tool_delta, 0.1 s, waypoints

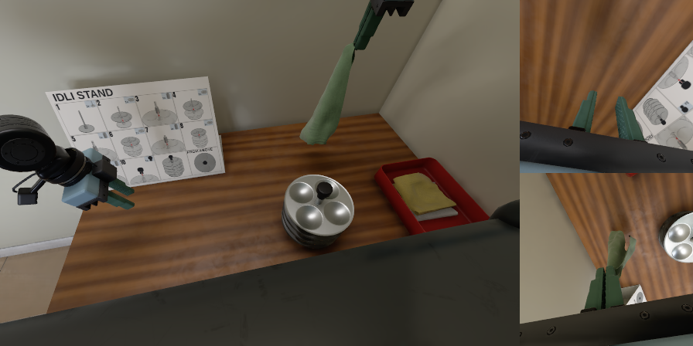R 201 167 451, -1 97 22, -1 22 -97, 2. L -314 421 240, 24 97 10, -35 -1 94, 29. Base. Camera 565, 0 80 60, 100 0 0

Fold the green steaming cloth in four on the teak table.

R458517496500499496502 L500500500 B500500500
